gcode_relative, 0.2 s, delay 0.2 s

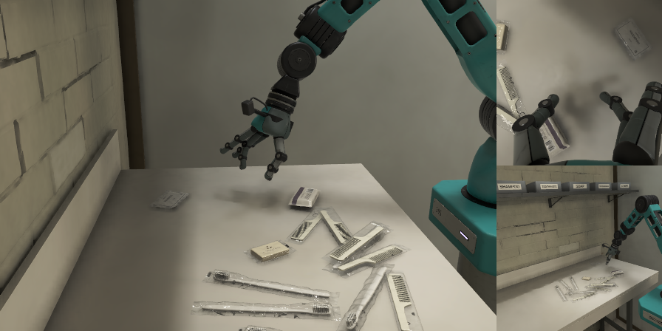R 539 -17 76, 38 25 -89, 64 -77 5, 57, tips 0 -37 121, 19 86 109, 0 35 123, -19 86 109. Camera 629 964 416, -7 -94 -32, -100 8 0

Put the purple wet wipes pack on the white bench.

G91 G1 X-34.3 Y-1.6 Z-8.0 A1.5 B-0.5 C6.7 S57.5
